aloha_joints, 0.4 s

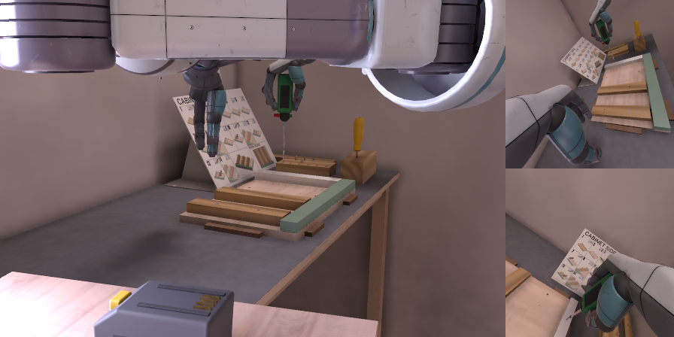R joints 134 43 -117 100 80 -42 35, 808 -124 1098, 5 0 -100, 88 48 4, 35, tips 9 27 152, 31 79 154, 8 87 155. L joints 113 84 -91 138 69 -58 37, 532 279 1064, 0 0 -100, -91 40 0, 60, tips 21 -18 154, 29 -98 155, 6 -98 154. Torso joints 483. Base. Camera -450 855 1259, 80 -56 -21, -57 -82 0
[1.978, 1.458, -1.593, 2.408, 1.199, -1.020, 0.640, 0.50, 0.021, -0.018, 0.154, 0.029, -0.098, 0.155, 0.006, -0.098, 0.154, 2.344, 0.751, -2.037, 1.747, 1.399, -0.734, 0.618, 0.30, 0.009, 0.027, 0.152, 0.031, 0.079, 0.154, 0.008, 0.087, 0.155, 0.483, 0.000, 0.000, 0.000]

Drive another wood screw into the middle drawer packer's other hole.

[1.977, 1.459, -1.593, 2.409, 1.197, -1.020, 0.640, 0.50, 0.022, -0.018, 0.154, 0.029, -0.098, 0.155, 0.006, -0.098, 0.154, 2.383, 0.713, -2.021, 1.998, 1.208, -0.834, 0.971, 0.17, 0.016, 0.061, 0.143, 0.030, 0.061, 0.147, 0.007, 0.072, 0.150, 0.483, 0.000, 0.000, 0.000]
